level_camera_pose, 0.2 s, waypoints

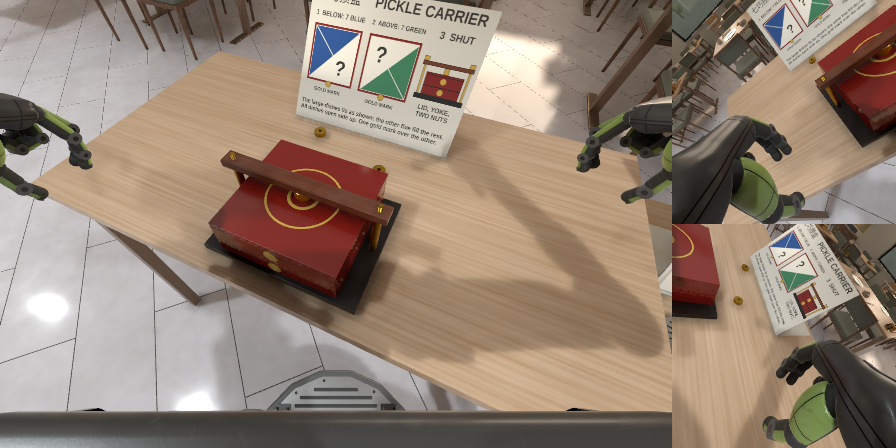R 366 286 276, 1 100 0, -38 0 93, 47, tips 15 16 124, 24 78 125, 6 78 125, -10 40 66, -21 39 59. L -368 282 278, 0 100 0, -37 0 -93, 46, tips 15 -16 124, 23 -77 126, 7 -77 125, -10 -40 66, -21 -39 60. Base. Head 0 55. Camera 504, 0 82 57, 100 0 0
R592571319501600500462500593047t500500500i500500500m500500500r500500500l500500500 L408570319500600500463500407046t500500500i500500500m500500500r500500500l500500500 B500500500 E500500

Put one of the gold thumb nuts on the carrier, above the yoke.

Rl500500499 B500500494
